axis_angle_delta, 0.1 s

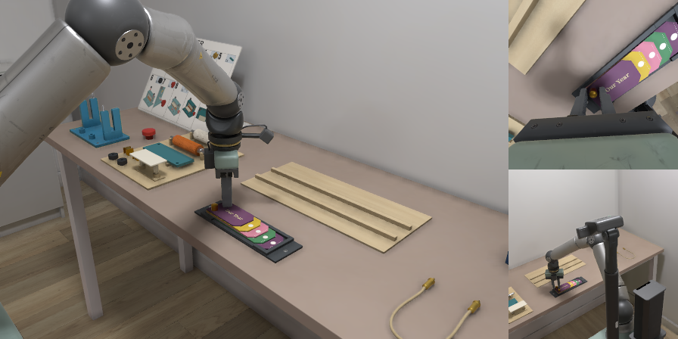R 603 43 837, 0 0 -100, -60 -80 0, 23. Base. Camera 41 -652 1315, 62 67 -42, 73 -68 0

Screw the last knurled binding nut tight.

position: 0.0 0.0 0.0; rotation: 0.01 -0.01 1.00 25.1
base: 0.0 0.0 0.0
